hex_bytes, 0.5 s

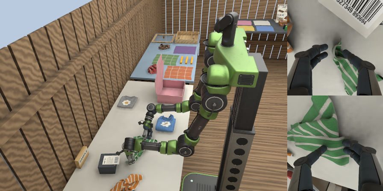R -61 1274 1260, -9 93 -36, 45 36 82, 40, tips 0 -30 145, 12 26 146, -12 28 146. L -187 1259 1047, 0 100 0, -43 0 90, 37, tips 0 28 146, 12 -26 147, -12 -26 147. Base. Camera 1299, -4 56 82, 100 7 0

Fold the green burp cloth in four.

88E93E77C78E81C7FEAA08008008008008128068008008007FF8098A7800800800B5D800800800800800800800800800800800800
